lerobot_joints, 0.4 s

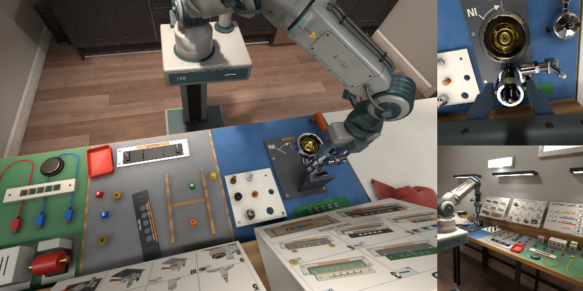R joints -11 53 38 69 -32 68 -129, 607 324 193, -1 0 -100, 4 100 0, 46. Torso joints 566. Base. Camera 826 -71 707, -48 14 -87, 18 98 6
{"j1.pos": -10.9, "j2.pos": 53.3, "j3.pos": 37.9, "j4.pos": 68.9, "j5.pos": -31.9, "j6.pos": 68.4, "j7.pos": -128.7, "grip.pos": 42, "t1.pos": 565.7, "forward.pos": 0.0, "left.pos": 0.0, "turn_left.pos": 0.0}

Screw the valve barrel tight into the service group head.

{"j1.pos": -11.1, "j2.pos": 53.3, "j3.pos": 37.9, "j4.pos": 68.8, "j5.pos": -31.9, "j6.pos": 68.4, "j7.pos": -128.7, "grip.pos": 23, "t1.pos": 565.7, "forward.pos": 0.0, "left.pos": 0.0, "turn_left.pos": 0.0}
